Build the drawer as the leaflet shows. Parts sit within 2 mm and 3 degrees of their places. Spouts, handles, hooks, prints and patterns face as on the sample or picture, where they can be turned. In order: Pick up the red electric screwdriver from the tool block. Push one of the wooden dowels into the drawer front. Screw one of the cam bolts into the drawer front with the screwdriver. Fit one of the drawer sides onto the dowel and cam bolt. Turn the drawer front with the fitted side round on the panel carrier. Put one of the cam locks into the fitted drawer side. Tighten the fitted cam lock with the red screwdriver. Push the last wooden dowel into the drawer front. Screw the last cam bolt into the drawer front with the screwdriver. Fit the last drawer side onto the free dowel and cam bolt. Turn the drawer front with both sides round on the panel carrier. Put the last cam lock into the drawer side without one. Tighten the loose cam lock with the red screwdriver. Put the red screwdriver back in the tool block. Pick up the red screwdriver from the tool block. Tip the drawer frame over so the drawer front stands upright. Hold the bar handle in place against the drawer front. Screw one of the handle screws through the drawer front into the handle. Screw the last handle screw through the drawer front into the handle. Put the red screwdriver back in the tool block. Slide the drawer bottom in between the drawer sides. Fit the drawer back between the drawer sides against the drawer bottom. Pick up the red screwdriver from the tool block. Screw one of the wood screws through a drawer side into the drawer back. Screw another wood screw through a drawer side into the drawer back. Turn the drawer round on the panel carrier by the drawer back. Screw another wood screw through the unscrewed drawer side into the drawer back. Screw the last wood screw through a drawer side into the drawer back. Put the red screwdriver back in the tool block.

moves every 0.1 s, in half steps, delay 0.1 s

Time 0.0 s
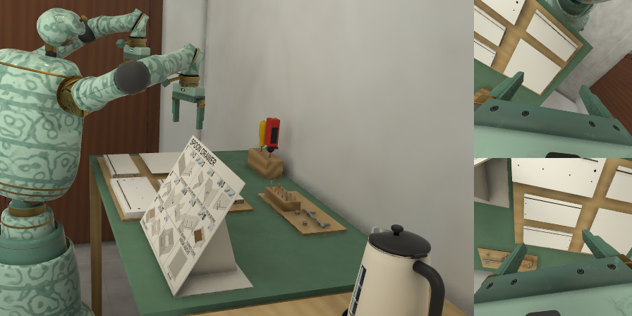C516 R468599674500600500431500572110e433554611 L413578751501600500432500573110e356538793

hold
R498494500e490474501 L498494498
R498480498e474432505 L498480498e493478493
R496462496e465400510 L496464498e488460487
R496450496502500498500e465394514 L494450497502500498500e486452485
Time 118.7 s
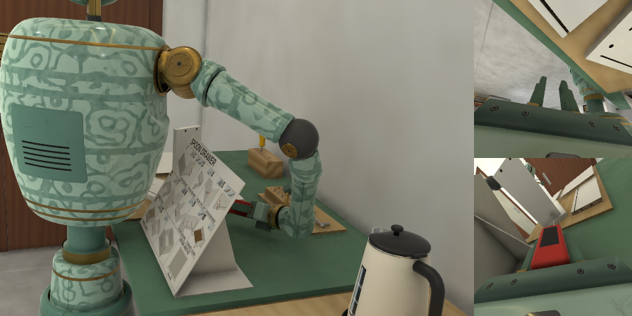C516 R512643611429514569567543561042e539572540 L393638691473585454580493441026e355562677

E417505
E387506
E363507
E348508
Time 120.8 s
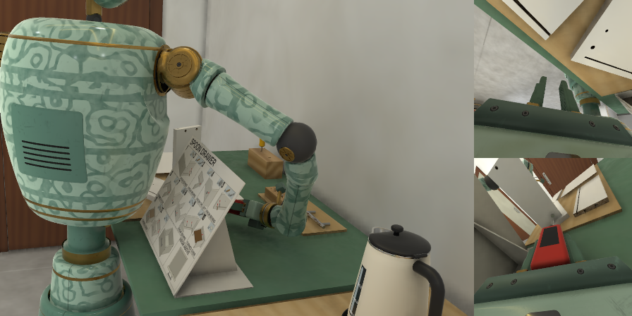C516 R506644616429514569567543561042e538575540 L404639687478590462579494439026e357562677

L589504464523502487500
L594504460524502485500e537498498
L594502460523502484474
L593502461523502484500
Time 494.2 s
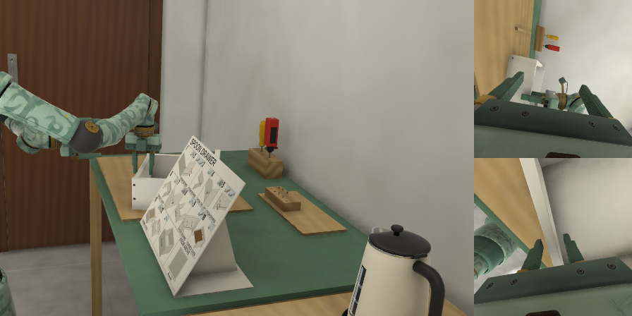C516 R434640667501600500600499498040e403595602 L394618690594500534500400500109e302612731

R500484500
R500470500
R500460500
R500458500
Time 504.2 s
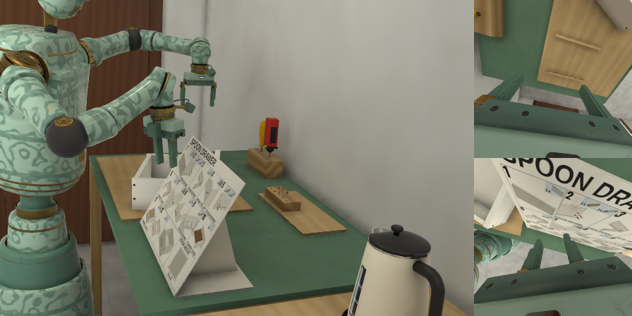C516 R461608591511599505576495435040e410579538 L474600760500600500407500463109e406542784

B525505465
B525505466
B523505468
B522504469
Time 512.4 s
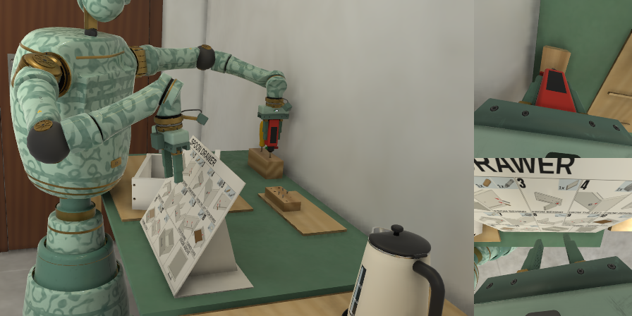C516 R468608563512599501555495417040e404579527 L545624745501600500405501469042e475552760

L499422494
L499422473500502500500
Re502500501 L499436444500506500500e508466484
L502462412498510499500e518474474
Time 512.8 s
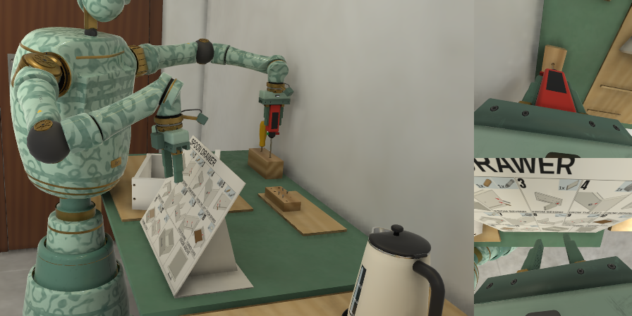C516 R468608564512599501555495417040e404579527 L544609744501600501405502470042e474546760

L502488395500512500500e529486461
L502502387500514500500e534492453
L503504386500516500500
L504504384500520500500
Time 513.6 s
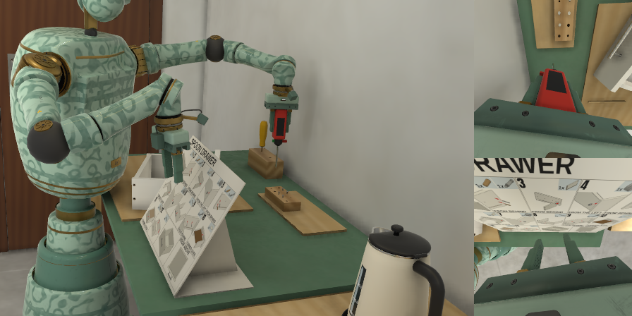C516 R468608563512599501555495417040e404579527 L547607695501600501400501495042e489542734

L502504390500524500500
L499502402500520500500
L497500416500516500500
L498498438500512500500
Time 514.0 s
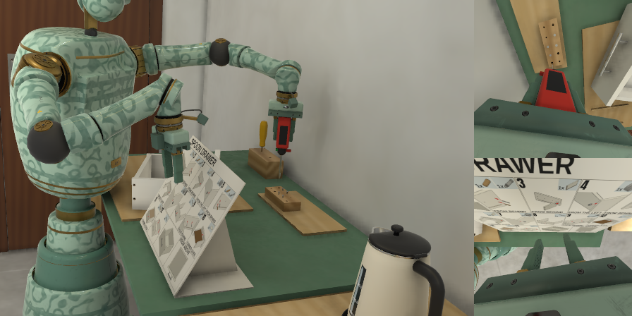C516 R468608563512599501555495417040e404579527 L547608675501600501401500511042e492544720

L498498457500508500500
L499496477
L500496493498502499500
hold
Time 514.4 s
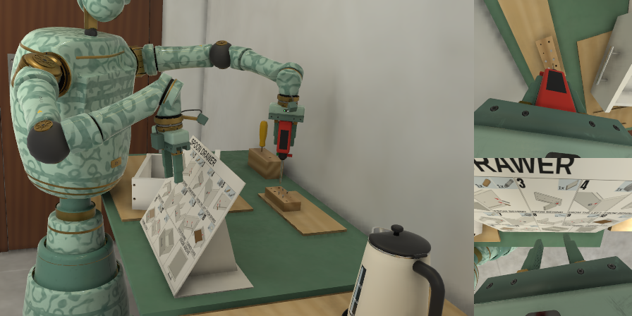C516 R468608563512599502555495417040e404579527 L547608665500600501401500517042e493544711

hold
hold
L496506495
L494518491
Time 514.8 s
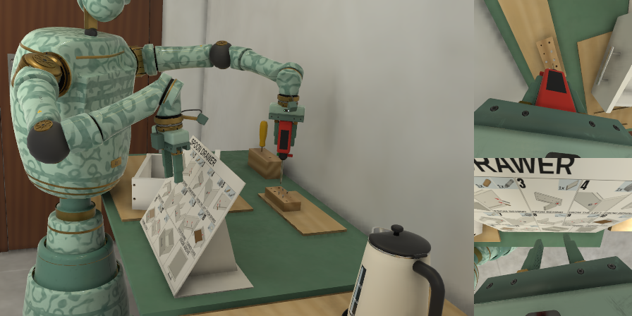C516 R468608563512599502555495417040e404579527 L547608665501600501402500518042e493544711

L494522491
L496518495
L498512496
L498508499
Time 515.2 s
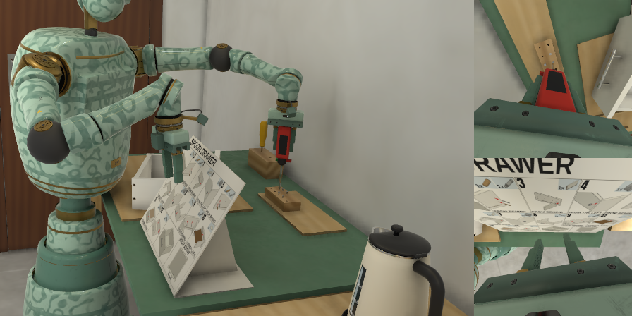C516 R468608563512599502555495417040e404579527 L547613663501600501402500517042e493547710

L497506501
L499504502
L499504502
hold
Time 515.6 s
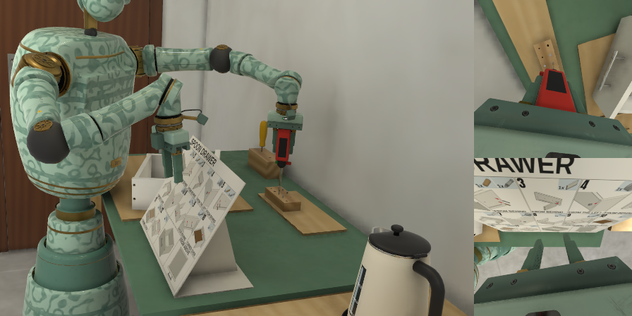C516 R468608563512599502555495417040e404579527 L547614663501600501402501517042e493548710

hold
hold
hold
L499488502
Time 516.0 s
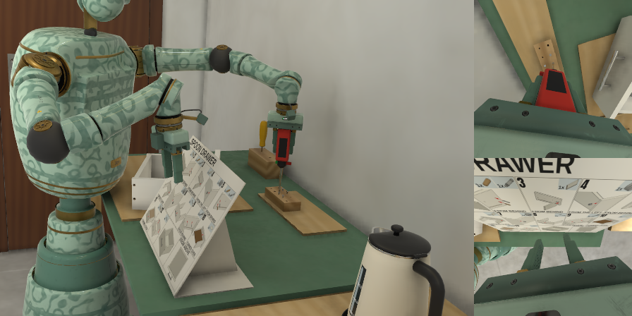C516 R468608563512599502555495417040e404579527 L546615663501600501402501517042e493548710

L499468502
L498454499
L497450501
L499448504
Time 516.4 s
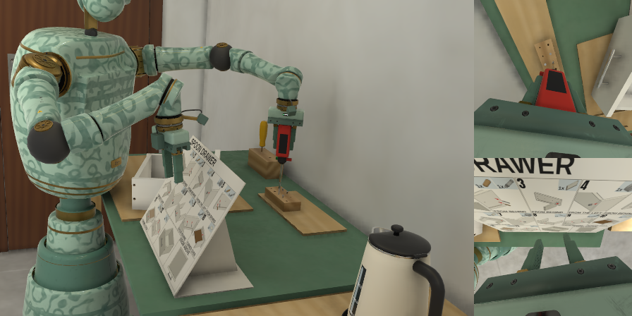C516 R468608563512599502555495417040e404579527 L547610663501600501402501518042e493545710

L502450508
L500460510
L499470509
L499482504
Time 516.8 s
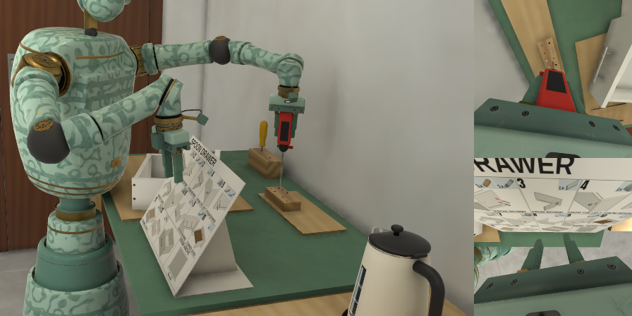C516 R468608563512599502555495417040e404579527 L547600665501600501402500517042e492540712

L499490502
hold
hold
hold
R485496514
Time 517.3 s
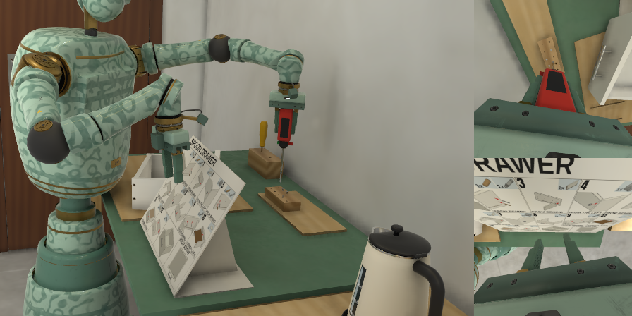C516 R468608563512599502555495417040e404579527 L547598665501600501402500518042e492539712

R471494529500498500500
R456490543499496502500
R448488552499496502500
R447488553499496502500
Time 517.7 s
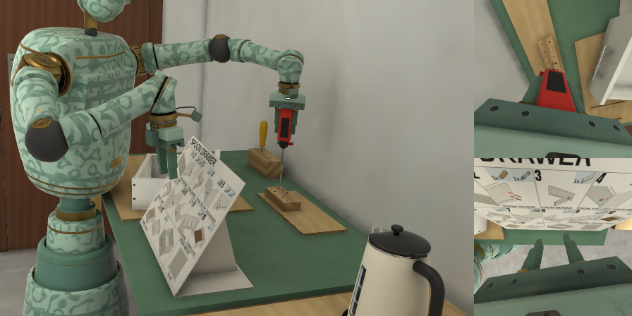C516 R463607569511599501556495418040e403577526 L547599665501600501402500517042e492539712

R450490548501496503500
R460492538501496503500
R471494529
R484496516500498500500
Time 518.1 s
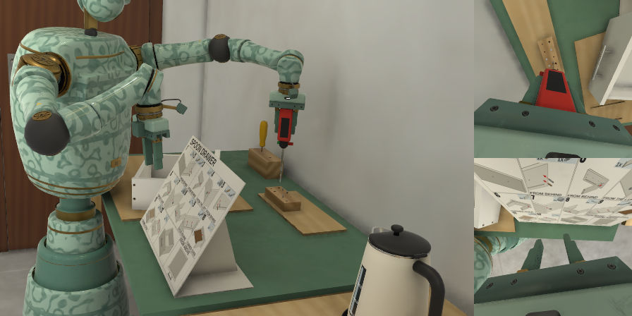C516 R452605579510599501559494419040e404573525 L547599665501600501402500517042e492539711

hold
hold
hold
B498501504
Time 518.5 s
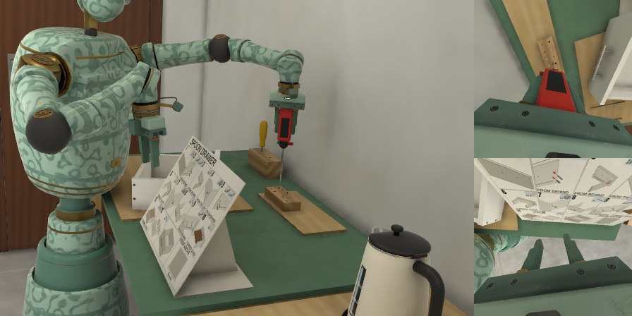C516 R451605581510599501559494420040e404573525 L547599665501600501402500517042e492539712

B493502515
B486505530
B479507545
B473509557
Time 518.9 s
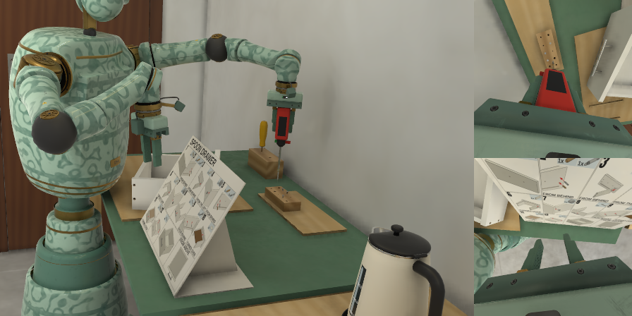C516 R453605587510599502564495424040e410573531 L543599677500600501401500511042e483539724

B468509566
B466510570
B467510571
B468509567
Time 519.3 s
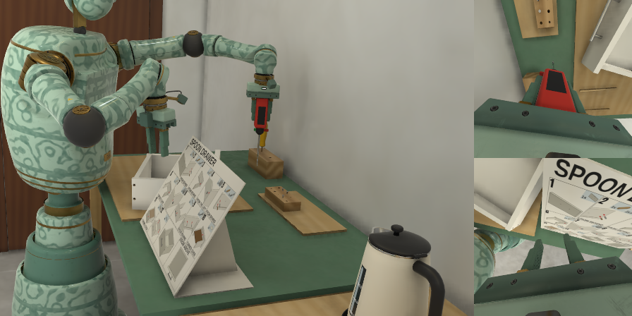C516 R453605611510599503578495438040e424573548 L524599718500600501400500492042e455539752

B471508560
B476508550
B483506537
B491503521
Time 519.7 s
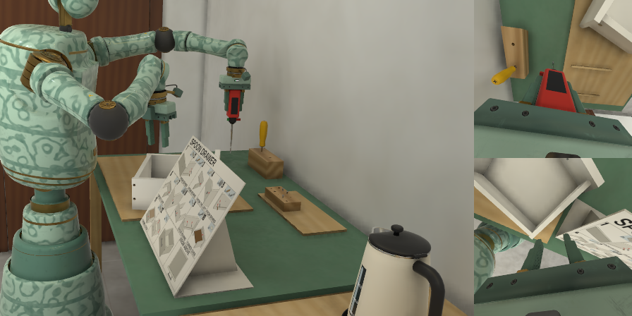C516 R450605631509599505587494452040e431573562 L501598748501600501403501475042e431539768

L503500498501500502500
hold
hold
hold
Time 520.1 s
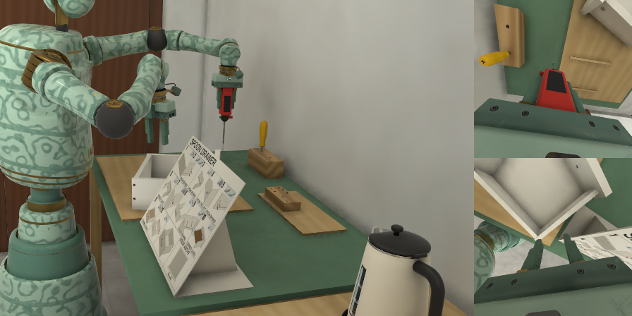C516 R450605633509599505589495454040e432573563 L499599751500600501404500473042e429539769

L496494500
hold
hold
hold
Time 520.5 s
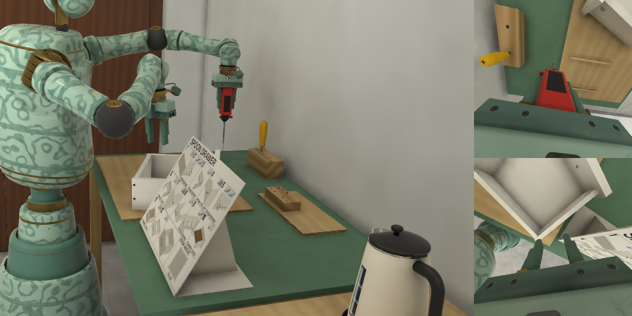C516 R450605634509599505589495454040e431573563 L499599751500600501404500473042e429539769

hold
E499500
E485502
E458506
E423511
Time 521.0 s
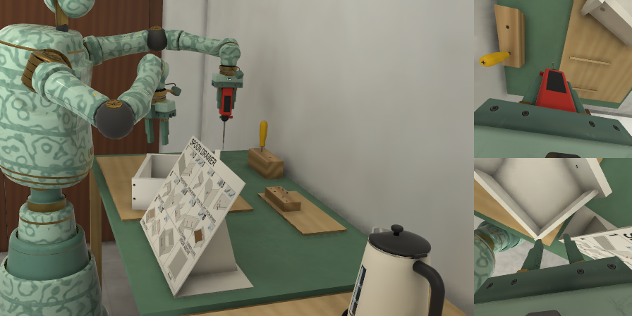C516 R450605634509599505589495454040e431573563 L499599751500600501404500473042e429539769

E392516
E371519
E363521
E371520
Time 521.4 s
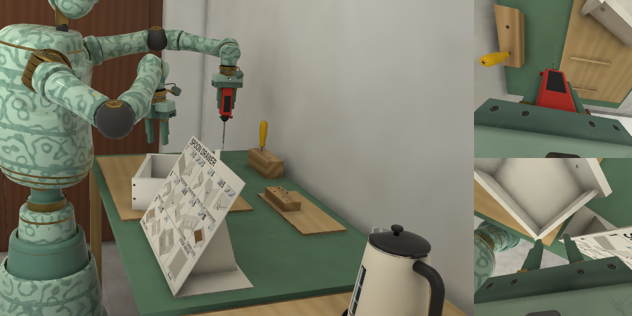C516 R450605634509599505589495454040e431573563 L499599751500600501404500473042e429539769

E393516
E429511
hold
hold
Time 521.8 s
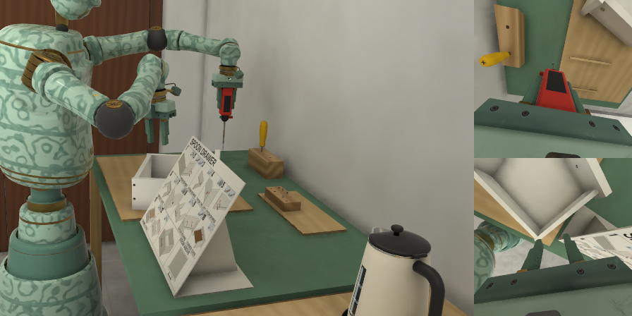C516 R450605634509599505589495454040e431573563 L499599751500600501404500473042e429539769

hold
hold
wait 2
R498500502 L496498500
R490506515500494500500 L488504501494500501500
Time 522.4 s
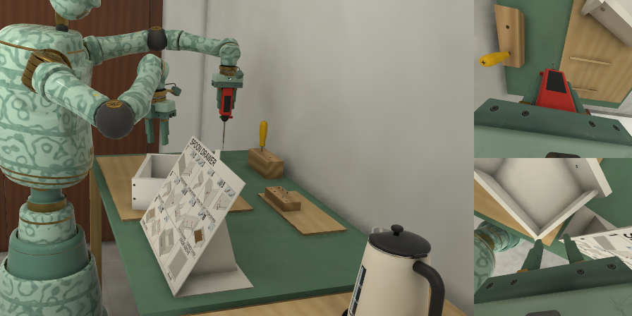C516 R450605634509599505589495454040e431573563 L499599751500600501404500473042e429539769

R481514532498486502500 L478514504486498501500
R473522550496480502500 L465524509476498502500
R468526561496476502500 L455528508470498503500
R463532571496472504500 L449530507467498505500
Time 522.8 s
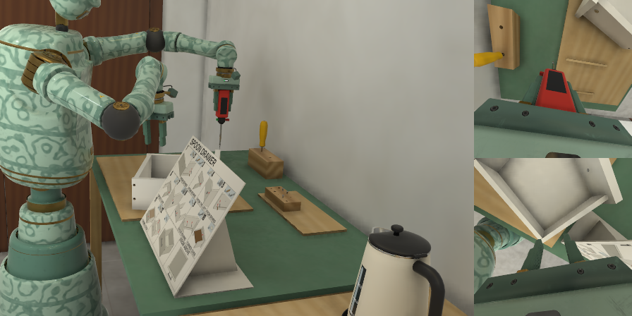C516 R445609641507600504593495464040e437576572 L493603752499599489404496472042e423543779

R458536578496468504500 L445532505465496505500
R458538580496468504500 L441534502461496504500
R460536576496470504500e521538589 L441532502461498504500
R466538561496476504500 L441530502461498504500
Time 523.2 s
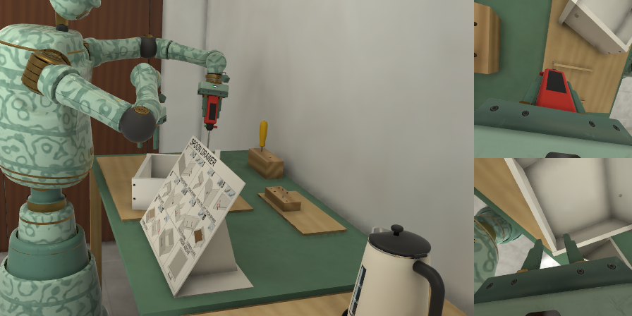C516 R437617658504600501599496486040e444583591 L482610753497593463405486472042e413552792

R475540544498482502500 L442528500461498504500
R486540523500490502500 L442526500461496504500
R495532510502496500500 L442526500463496504500
R498518502 L444526500463498504500
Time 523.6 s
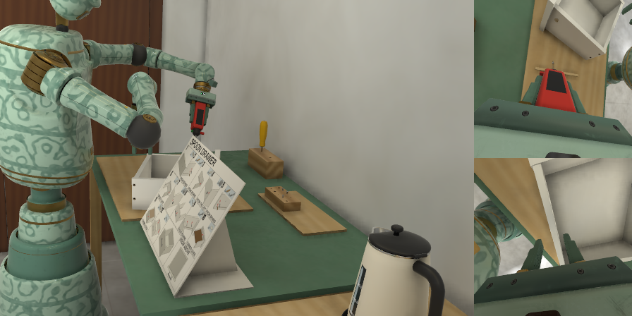C516 R433624666502600500600498498040e443589598 L471616753495581441406477475042e404559799

L444526500461498504500
R500500498500500500500 L443526502461496504500
L441526504463496504500
L441526504463498504500
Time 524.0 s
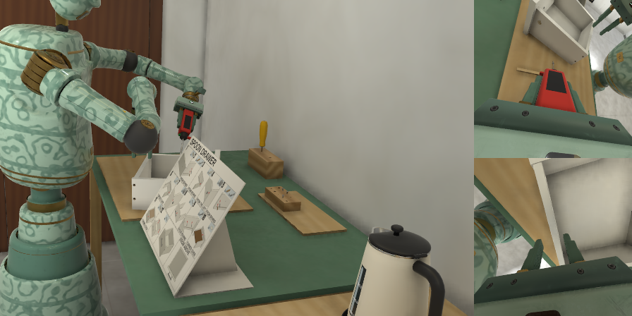C516 R433627667502600500600498498040e442591597 L459622753495561421407468481042e394567804

L443524504461498504500
L445526506464498502500
L445528508464498502500
L445530510463498504500
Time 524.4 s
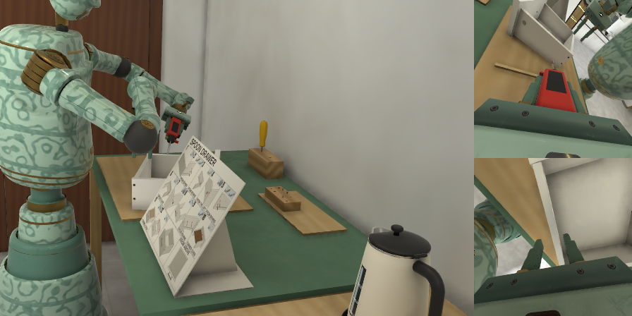C516 R433627666502600500600498498040e442592597 L447628754495537407408462489042e386573806

L447528509465498505500
L455526491472498503500e497528492
L467520472480498502500
L482510464490500501500
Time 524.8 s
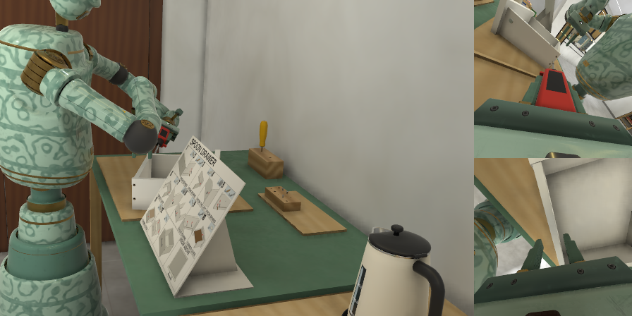C516 R433627667502600500600498498040e442591597 L436635755497510401410457498042e384581804

L493504465
L498500478
hold
R498498500
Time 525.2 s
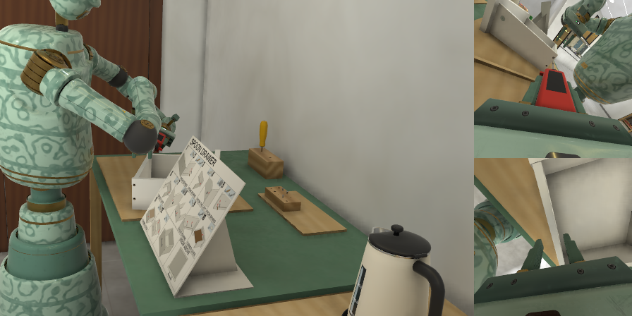C516 R433627666502600500600498498040e442591597 L434636749497508400410457500042e384582804

hold
hold
hold
R500516500
R502534502
